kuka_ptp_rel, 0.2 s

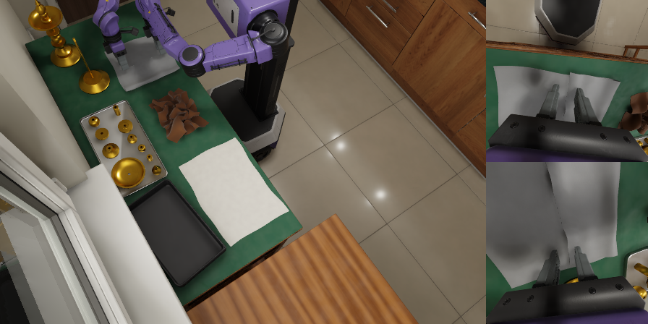R joints 107 33 54 91 100 63 -154, 538 -119 26, 0 26 -97, 0 97 26, 31. L joints 76 -12 89 78 -56 -130 137, 367 -126 26, 0 25 -97, 1 97 25, 31. Torso joints 691. Base. Camera 680 968 1335, -25 -33 -91, -87 49 7

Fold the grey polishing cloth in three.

R: PTP_REL {A1 1.37, A2 -1.31, A3 -1.43, A4 -0.12, A5 -1.57, A6 1.82, A7 0.83}
L: PTP_REL {A1 -1.36, A2 1.32, A3 1.70, A4 1.71, A5 -3.50, A6 2.99, A7 -1.97}
